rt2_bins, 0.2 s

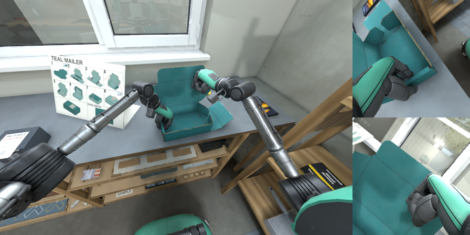R 610 -200 975, 58 26 -77, 71 30 64, 0, tips 21 44 80, 17 47 124, 6 43 75, -10 40 66, -23 39 59. L 529 -37 813, -1 24 -97, -7 97 24, 6, tips 15 -36 124, 21 -57 125, 4 -58 125, -13 -57 122, -27 -56 110. Base. Head -12 36. Camera 156 -18 1261, 68 -16 -71, -20 -98 3

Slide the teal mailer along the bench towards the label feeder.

0 145 129 128 128 128 128 255 128 128 128 128 128 128 128 128 128 128 128 128 128 128 128 128 128 128 128 128 128 255 127 129 129 128 128 128 128 128 128 128 127 128 128 128 128 128 128 128 128 128
